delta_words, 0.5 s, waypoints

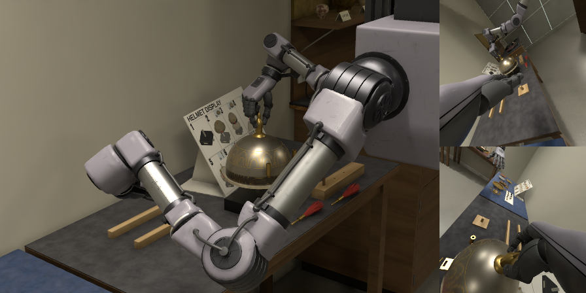R 100 610 1902, 0 100 1, -84 1 -54, 12, tips 15 28 125, 22 66 126, 5 44 75, -11 40 66, -27 38 60. L -160 630 1279, 6 98 18, -39 19 -90, 42, tips 69 -88 86, 30 -140 101, 5 -149 106, -20 -141 101, -44 -119 89. Base. Camera 1674, -1 34 94, 100 3 0

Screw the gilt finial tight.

R right 1 down 2 near 2 cw 58 close 12t502522493i498479493m500500496r500500496l500500497 L right 0 close 1i500500500m500500501r500499500l500500499
